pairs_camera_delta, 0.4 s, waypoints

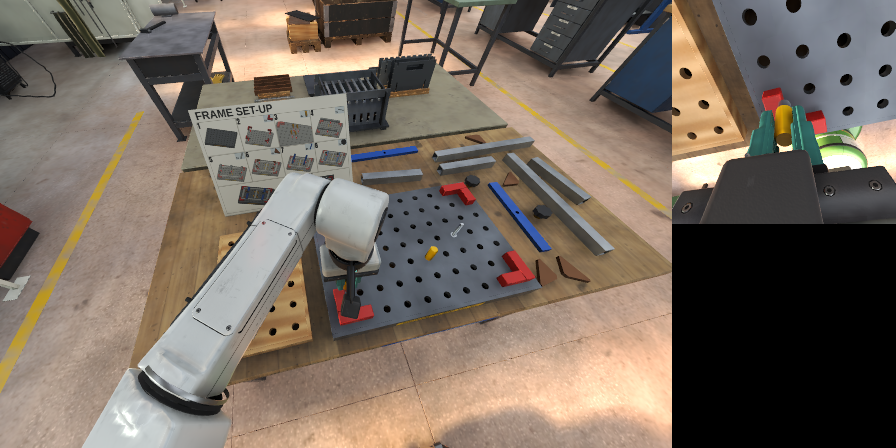R 22 118 464, 0 58 82, 99 -12 9, 18. Base. Head -12 55. Camera 540, 0 -57 -82

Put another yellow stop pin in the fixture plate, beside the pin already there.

position x=+146 y=-62 z=+39 rotation rx=+0.1 ry=+0.2 rz=-0.1 grip=-10 | base forward=+0 left=+0 turn_left=+0.0 | head pan=+0.1 tilt=+0.0
